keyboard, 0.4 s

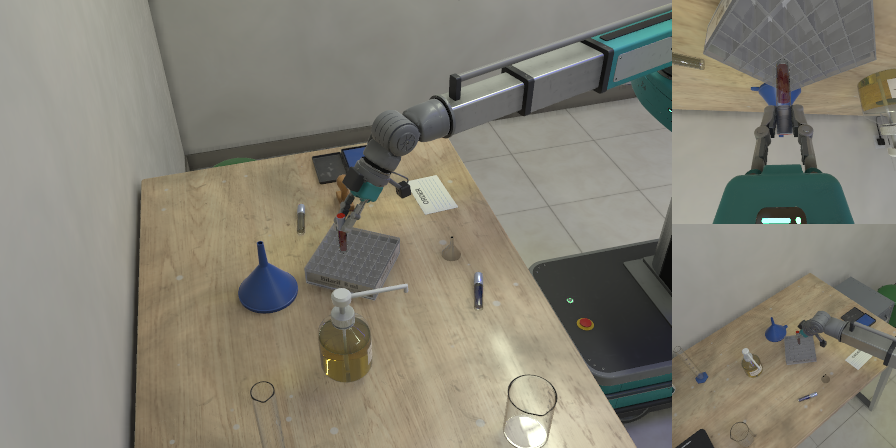R -38 850 1044, -52 80 -29, 49 0 -87, 16. Camera 958, -4 63 77, 100 6 0

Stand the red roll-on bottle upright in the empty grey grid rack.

> f9 x16
